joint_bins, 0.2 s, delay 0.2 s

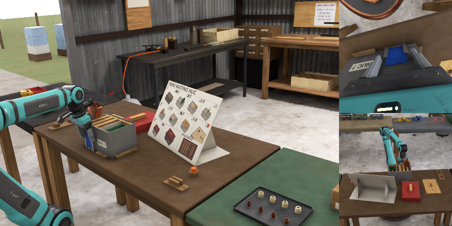R joints -16 -36 131 -3 74 20, 332 65 67, 20 0 -98, 6 100 1, 80. Base. Camera -439 -1208 673, 68 65 -34, 67 -74 -6

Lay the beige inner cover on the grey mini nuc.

125 125 120 128 139 130 186 128 128 128
